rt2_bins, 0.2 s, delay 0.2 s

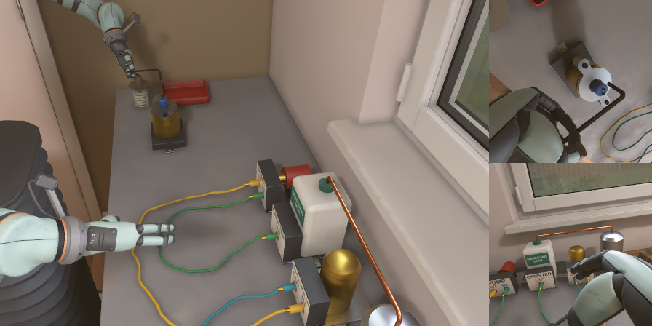R 383 -239 245, 36 70 -62, 89 -45 2, 81, tips 13 -10 103, 18 89 104, 3 90 105. L 361 396 208, 23 -97 -9, -3 -10 99, 0, tips 15 -31 90, 16 -43 92, 6 -38 52. Base. Camera 449 -720 751, 16 76 -63, 98 -21 1

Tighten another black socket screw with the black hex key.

0 128 128 128 128 128 128 0 128 128 128 128 128 128 128 128 128 130 113 126 128 128 156 254 128 129 128 128 128 128 128 128 128 128 128 128
